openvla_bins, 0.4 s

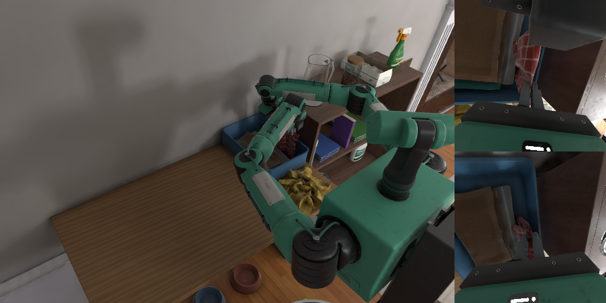R 215 -145 1681, 26 59 76, 74 -63 23, 11. L 283 -87 1619, 12 47 88, 75 -62 23, 4. Base. Camera 1158, 4 -75 -66

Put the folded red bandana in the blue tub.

109 139 118 129 129 127 17 108 139 118 128 132 126 9 128 128 128
